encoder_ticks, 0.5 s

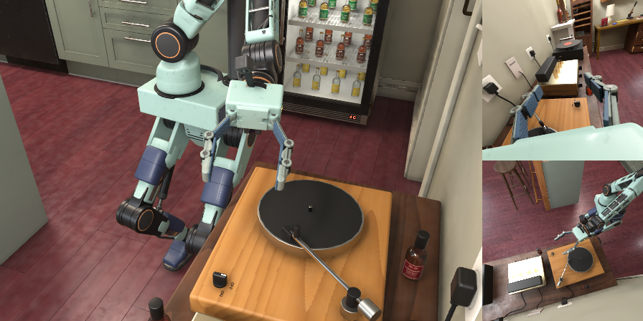R joints 80 -37 122 109 56 -18 162, 538 468 231, 90 32 -28, 34 -94 4, 100. Torso joints 232. Camera 1035 715 644, -73 -37 -57, -45 89 0
2954,1630,3437,3286,2680,1840,3891,100,232

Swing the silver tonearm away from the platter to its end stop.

3110,1705,3612,3203,2485,2026,3892,100,232
